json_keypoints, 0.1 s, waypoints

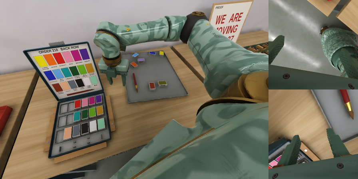R 462 -187 68, -1 0 -100, -73 -68 1, 53. L 324 404 193, 0 0 -100, 0 -100 0, 110. Base. Head -39 53. Camera 162 -46 435, 47 -38 -80, -63 -78 0
{"right": {"points": [463.3, -186.7, 188.4, 488.5, -162.4, 68.0, 435.0, -211.8, 68.9]}, "left": {"points": [323.4, 403.4, 312.7, 323.7, 338.6, 192.5, 323.7, 468.6, 192.8]}, "base": [0.0, 0.0, 0.000], "head": [-0.681, 0.920]}

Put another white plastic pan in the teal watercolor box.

{"right": {"points": [473.0, -204.4, 188.6, 501.7, -184.3, 68.2, 441.3, -224.8, 69.1]}, "left": {"points": [323.5, 402.9, 312.5, 323.5, 337.9, 192.5, 323.5, 467.9, 192.5]}, "base": [0.2, 0.2, 0.000], "head": [-0.678, 0.920]}
